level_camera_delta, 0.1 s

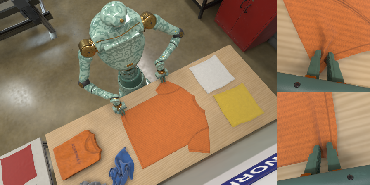R -267 1372 327, 18 90 -39, -90 -1 -43, 14. L 107 1372 633, 19 90 -38, -90 0 -43, 14. Base. Camera 2189, -9 93 36, 100 9 0

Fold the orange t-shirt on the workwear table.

R499501500500500500492 L501502500500500501492 B500500500
